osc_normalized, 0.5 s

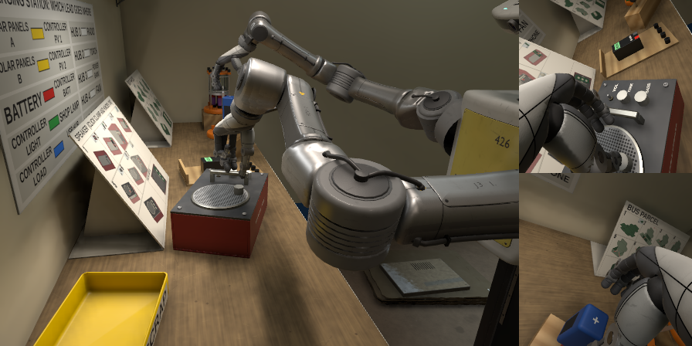R 636 -681 1080, -1 1 -100, 93 -38 -1, 74, tips 11 6 134, 25 96 136, 6 96 135, -11 97 131. L 610 -145 974, -1 0 -100, -53 85 1, 35, tips 14 -25 134, 26 -77 135, 7 -76 135, -11 -44 71. Base. Camera 614 645 1271, -7 -93 -36, -100 6 2

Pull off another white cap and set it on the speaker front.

[-0.001, -0.003, -0.002, 0.000, 0.000, 0.000, -0.45, 0.000, 0.000, 0.000, 0.000, 0.000, 0.000, 0.000, 0.000, 0.000, 0.000, 0.000, 0.000, 0.061, -0.506, 0.011, 0.000, 0.000, 0.000, 0.34, 0.000, 0.000, 0.000, 0.000, 0.000, 0.000, 0.000, 0.000, 0.000, 0.000, 0.000, 0.000, 0.000, 0.000, 0.000]
